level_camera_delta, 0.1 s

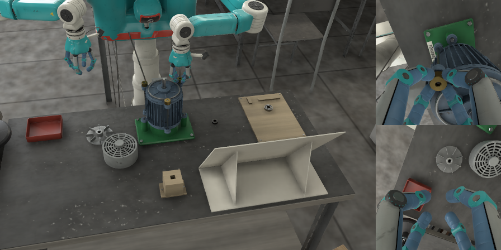R -336 817 1141, 0 100 0, -10 0 -100, 30, tips 0 -22 123, 22 0 123, 0 22 123, -22 0 123. L 3 899 1206, -1 100 0, 68 1 -73, 17, tips 0 16 123, 16 0 123, 0 -15 123, -15 0 123. Base. Camera 1118, 2 69 73, 100 -4 0

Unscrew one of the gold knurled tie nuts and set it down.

R500500500500500500501t500499500i501500500m500500500r499500500 L500498499500534500503t500503500i502500500m500498500r498500500
